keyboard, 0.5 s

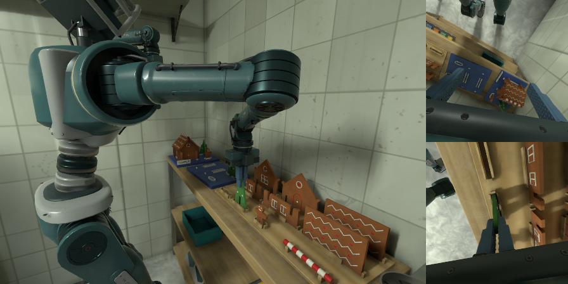R 98 282 617, 0 100 -1, 90 0 43, 7. L -267 -62 896, 0 100 0, -68 0 74, 110. Base. Camera 385, 0 22 98, 100 0 0

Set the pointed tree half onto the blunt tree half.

R> r52 w25 q15 x7
